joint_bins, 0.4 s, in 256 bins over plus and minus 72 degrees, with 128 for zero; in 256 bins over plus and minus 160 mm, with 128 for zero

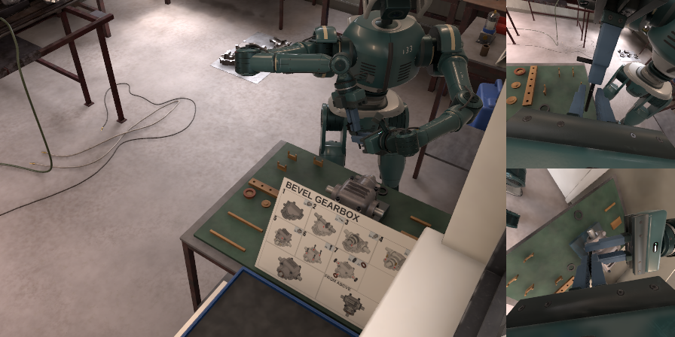R joints 113 58 -89 134 -88 76 -45, 385 -139 1131, 41 26 -87, 72 50 48, 5. L joints 86 -1 -81 53 -38 94 -87, 403 -128 1102, -72 -49 -49, -57 82 0, 19. Torso joints 429. Base. Camera 1645 -454 2157, -72 -1 -69, 0 100 -1

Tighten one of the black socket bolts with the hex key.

128 128 128 128 128 128 128 0 129 128 128 125 128 130 127 51 128 128 128 128
